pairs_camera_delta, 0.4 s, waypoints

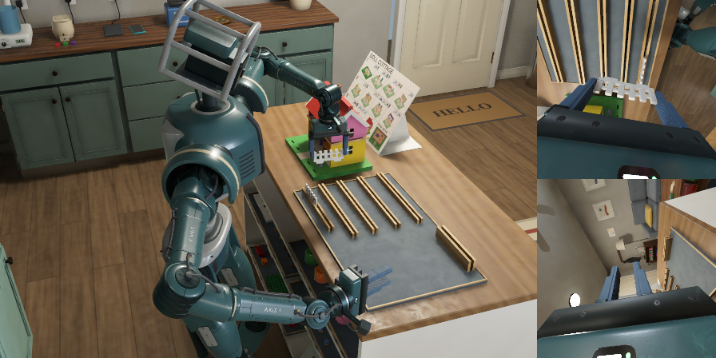R 266 221 1385, 83 -31 46, 1 84 54, 24. L 198 -86 2002, 4 84 54, -99 12 -11, 99. Base. Camera 1213, -2 -84 -54

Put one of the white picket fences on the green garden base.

L: position x=-3 y=-41 z=+20 rotation rx=+2.2 ry=+22.3 rz=+11.1 grip=-10 | base forward=+0 left=+0 turn_left=+0.0
